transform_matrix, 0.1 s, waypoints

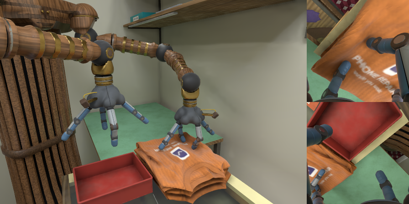R 505 -92 1078, 0 0 -100, -82 58 0, 129, tips 0 -75 179, 146 0 158, 0 74 179, -146 0 157. L 706 206 944, 0 0 -100, 84 -55 0, 54, tips 0 36 179, 143 0 160, -1 -37 178, -145 0 158. Base. Camera 969 -571 1377, -48 83 -28, 87 49 -3
right matrix: -0.579 -0.815 0.001 0.505 -0.815 0.579 -0.002 -0.092 0.001 -0.002 -1.000 1.078; gripper: 0.129; thumb: 0.000 -0.075 0.179; index: 0.146 0.000 0.158; middle: 0.000 0.074 0.179; ring: -0.146 0.000 0.157
left matrix: 0.548 0.837 -0.003 0.706 0.837 -0.548 -0.002 0.206 -0.003 -0.001 -1.000 0.944; gripper: 0.054; thumb: 0.000 0.036 0.179; index: 0.143 0.000 0.160; middle: -0.001 -0.037 0.178; ring: -0.145 0.000 0.158
base: 0.000 0.000 0.000

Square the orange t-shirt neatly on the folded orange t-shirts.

right gripper: 0.130
left matrix: 0.545 0.838 -0.003 0.710 0.838 -0.545 0.000 0.212 -0.001 -0.003 -1.000 0.942; gripper: 0.055; thumb: 0.000 0.038 0.179; index: 0.147 0.000 0.156; middle: 0.000 -0.037 0.178; ring: -0.146 0.000 0.158
